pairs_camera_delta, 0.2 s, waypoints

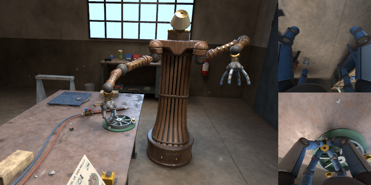R -255 230 1626, -2 95 31, 45 -26 85, 24, tips 0 -21 178, 23 -2 179, 1 22 179, -23 1 179. L 806 -79 1633, -4 100 -2, 72 4 69, 195, tips 0 110 179, 110 0 179, 0 -110 179, -110 0 179. Base. Camera 1571, 3 -95 -31

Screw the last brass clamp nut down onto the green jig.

R: position x=+0 y=+5 z=+3 grip=-15 thumb thumb_x=+0 thumb_y=+18 thumb_z=-11 index index_x=-32 index_y=+1 index_z=-21 middle middle_x=-1 middle_y=-31 middle_z=-21 ring ring_x=+31 ring_y=-1 ring_z=-21 | L: position x=+0 y=+0 z=+0 rotation rx=+0.0 ry=+0.0 rz=-0.1 | base forward=+0 left=+0 turn_left=+0.0
